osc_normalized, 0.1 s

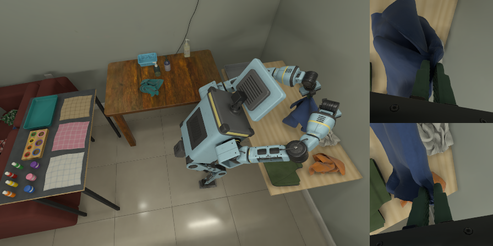R 671 -183 1172, 48 1 -88, 88 -2 48, 9. L 676 35 1173, 48 2 -88, 88 -2 48, 8. Base. Camera -277 -695 2207, 6 55 -83, 98 -17 -4

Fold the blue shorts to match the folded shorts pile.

[-0.009, 0.005, -0.059, 0.000, 0.000, 0.000, 0.91, -0.004, 0.005, -0.052, 0.000, 0.000, 0.000, 0.90, 0.000, 0.000, 0.000]
